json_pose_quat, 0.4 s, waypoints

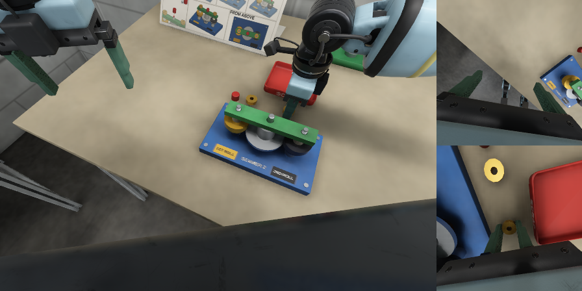R 507 -228 22, 0 -1 -100, 85 -52 0, 28. L 469 164 186, 0 0 -100, 0 -100 0, 110. Camera 202 -9 405, 50 -6 -86, -13 -99 0
{"right": {"position": [0.507, -0.228, 0.022], "rotation": [0.004, 0.872, 0.489, -0.004], "gripper": 0.028}, "left": {"position": [0.469, 0.164, 0.186], "rotation": [0.000, 1.000, 0.000, 0.000], "gripper": 0.110}}

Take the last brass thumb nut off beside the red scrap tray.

{"right": {"position": [0.506, -0.228, 0.017], "gripper": 0.044}, "left": {"position": [0.469, 0.165, 0.185]}}
